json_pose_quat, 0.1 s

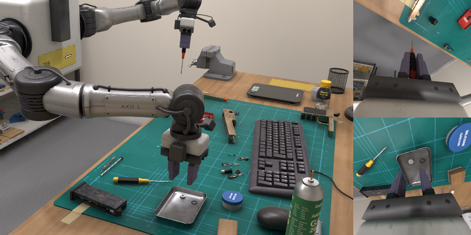R 675 -365 74, 0 0 -100, 100 -8 0, 34. L 417 369 204, 0 -17 -99, 34 -93 16, 14. Base. Camera 919 -1139 554, -30 87 -38, 94 34 5
{"right": {"position": [0.675, -0.365, 0.074], "rotation": [0.001, 0.736, 0.677, 0.000], "gripper": 0.034}, "left": {"position": [0.417, 0.369, 0.204], "rotation": [0.084, 0.981, 0.174, -0.014], "gripper": 0.014}, "base": [0.000, 0.000, 0.000]}

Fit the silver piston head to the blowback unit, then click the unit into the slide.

{"right": {"position": [0.674, -0.366, 0.048], "rotation": [0.001, 0.737, 0.676, -0.001], "gripper": 0.024}, "left": {"gripper": 0.000}}
